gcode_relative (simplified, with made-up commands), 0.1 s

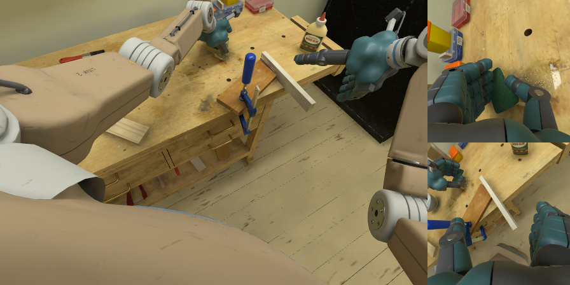R 657 -92 168, 42 49 -77, 26 -87 -41, 156, tips 0 -96 181, 43 93 184, 14 93 184, -14 93 184, -43 93 184. L 860 329 42, 69 -3 -72, -56 -65 -52, 28, tips 0 29 181, 43 -24 184, 14 -24 184, -14 -24 184, -43 -24 184. Camera 86 28 585, 45 20 -87, 40 -92 0

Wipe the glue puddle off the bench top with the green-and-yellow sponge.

T1 G91 G1 X-0.6 Y0.2 Z0.4
T2 G91 G1 X-3.3 Y-12.7 Z0.0 A0.1 B-0.3 C-1.7 S12.2
